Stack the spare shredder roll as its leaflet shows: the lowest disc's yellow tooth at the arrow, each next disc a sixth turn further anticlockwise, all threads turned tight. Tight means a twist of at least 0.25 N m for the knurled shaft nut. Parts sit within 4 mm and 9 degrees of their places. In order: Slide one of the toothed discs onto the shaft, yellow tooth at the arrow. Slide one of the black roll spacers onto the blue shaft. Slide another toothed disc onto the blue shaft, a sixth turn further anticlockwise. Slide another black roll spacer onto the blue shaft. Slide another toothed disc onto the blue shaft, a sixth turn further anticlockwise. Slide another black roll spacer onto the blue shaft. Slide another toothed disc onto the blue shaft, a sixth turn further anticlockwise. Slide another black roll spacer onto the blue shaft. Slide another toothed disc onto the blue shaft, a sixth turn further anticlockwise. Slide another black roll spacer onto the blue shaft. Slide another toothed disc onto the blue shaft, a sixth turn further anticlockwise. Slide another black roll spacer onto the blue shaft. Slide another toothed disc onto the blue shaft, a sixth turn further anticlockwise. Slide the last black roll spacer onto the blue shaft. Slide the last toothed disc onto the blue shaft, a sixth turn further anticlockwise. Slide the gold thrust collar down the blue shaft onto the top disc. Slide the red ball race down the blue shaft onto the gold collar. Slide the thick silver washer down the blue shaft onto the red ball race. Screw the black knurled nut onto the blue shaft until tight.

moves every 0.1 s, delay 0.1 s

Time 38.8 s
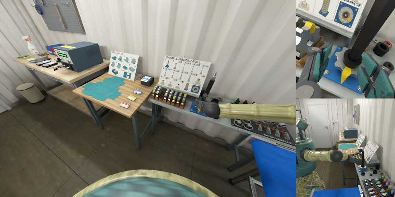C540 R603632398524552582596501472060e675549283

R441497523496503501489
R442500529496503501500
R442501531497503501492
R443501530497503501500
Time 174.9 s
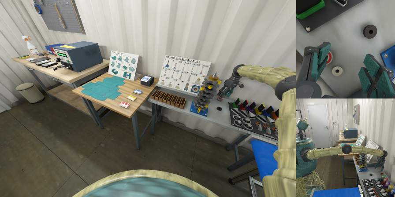C540 R675642435488599491407485467070e642553329

R516531524508484491500
R510522516506489494500
R505510508504494496500
hold
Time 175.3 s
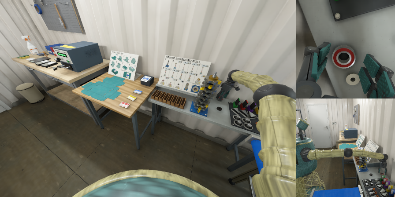C540 R681654444499600499415498447070e636568336

hold
R499499500
R500501500
R499508500
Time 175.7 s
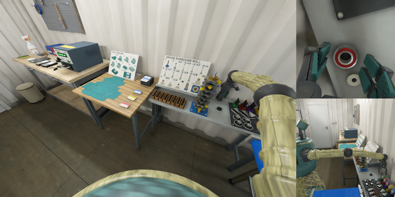C540 R681654444500600500416500446070e636568336

R498513501
R498510501
R499504501500500500460
R499500500501500500460
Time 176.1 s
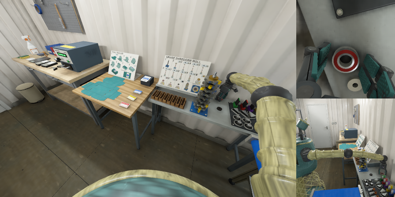C540 R681659444500600500416500446070e635571337

R499500499501500500460
R500499499500500500460
R500499500500500500490
R499499500500500500490
